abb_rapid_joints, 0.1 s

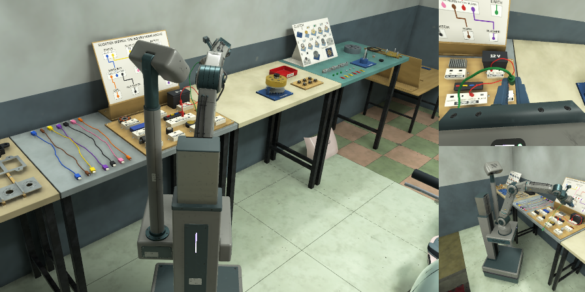R joints 13 15 6 79 30 49 -66, 685 0 1118, 66 32 -68, 62 -74 25, 12. Torso joints 347. Base. Camera -1247 -33 1808, 86 -2 -50, 0 -100 4
MoveAbsJ [13.4,14.6,6.5,79.2,30.2,49.0,-66.1], vmax, fine, tool0;
g_MoveTo 12.1;
Set_torso [346.8];
Set_base [0.0,0.0,0.0];

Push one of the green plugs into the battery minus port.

MoveAbsJ [14.2,20.6,8.0,78.9,34.1,48.7,-67.9], vmax, fine, tool0;
g_MoveTo 0.0;
Set_base [-0.1,0.0,0.0];
